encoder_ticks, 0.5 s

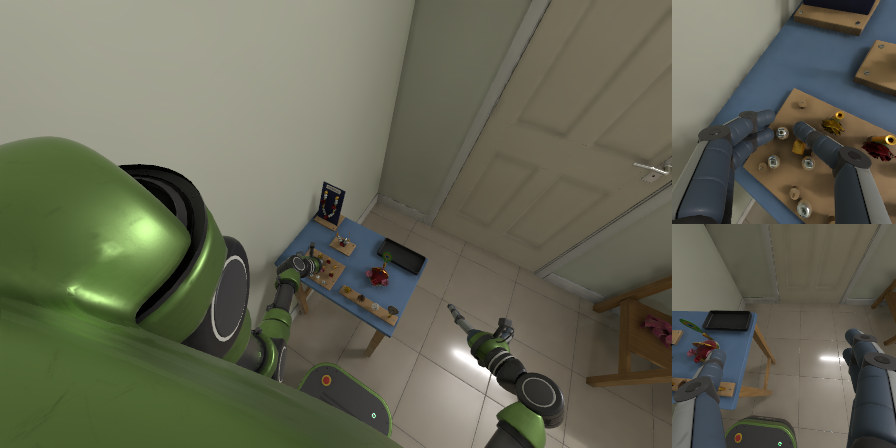R joints 16 -23 120 58 -78 44, 465 -189 275, 76 11 -64, 14 -99 0, 126, tips 0 -75 146, 12 74 147, -12 74 147. L joints 30 -8 74 45 -42 42, 458 409 34, 46 49 -74, 47 -84 -27, 20, tips 0 19 145, 12 -18 146, -12 -18 146. Torso joints 810. Base. Head 32 56. Camera 92 39 1024, 47 30 -83, 54 -84 0
2226,1788,3417,2703,1162,2551,126,0,-75,146,12,74,147,-12,74,147,2387,1954,2886,2555,1572,2524,20,0,19,145,12,-18,146,-12,-18,146,810,0,0,2048,2418,2681

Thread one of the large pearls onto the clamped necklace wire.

2226,1788,3417,2703,1162,2551,126,0,-75,146,12,74,147,-12,74,147,2387,1954,2886,2555,1572,2524,6,0,12,145,12,-8,147,-12,-13,147,810,0,0,2048,2417,2681
